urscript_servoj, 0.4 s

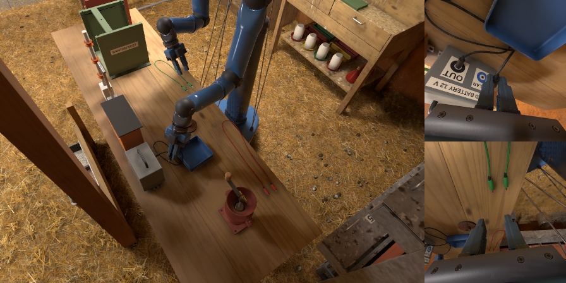R joints -25 -11 129 31 -109 -66, 294 6 135, -12 49 -87, -97 -24 0, 36. L joints 19 9 101 -5 -80 8, 560 400 99, 44 23 -87, -47 88 0, 12. Torso joints 690. Base. Camera 762 962 1102, -32 -45 -84, -85 53 4
servoj([-0.4424, -0.1880, 2.2528, 0.5423, -1.8980, -1.1522]) # right
rq_move(158) # right
servoj([0.3314, 0.1560, 1.7547, -0.0803, -1.3966, 0.1472]) # left
rq_move(223) # left
set_torso([0.690])
set_base([0.000, 0.000, 0.0000])

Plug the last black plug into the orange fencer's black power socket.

servoj([0.1953, 0.0984, 1.8254, 0.0013, -1.4094, 0.0071]) # left
rq_move(254) # left
set_base([0.000, 0.000, 0.0001])
